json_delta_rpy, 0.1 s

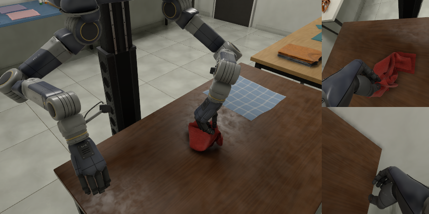R 465 -383 252, 0 0 -100, 100 0 0, 28, tips 15 25 124, 21 69 125, 4 68 125, -12 69 122, -28 71 109. L 478 59 233, 21 34 -92, 48 78 40, 0, tips 14 -37 125, 22 -51 126, 4 -51 126, -13 -47 122, -28 -49 109. Base. Camera 927 -499 835, -65 47 -59, 60 80 -1

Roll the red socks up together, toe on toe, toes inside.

{"right": {"grip": 0.30}, "left": {"position": {"x": 0.2, "y": 0.3, "z": -0.3}, "rotation": {"roll": 0.3, "pitch": -0.1, "yaw": 0.0}}}
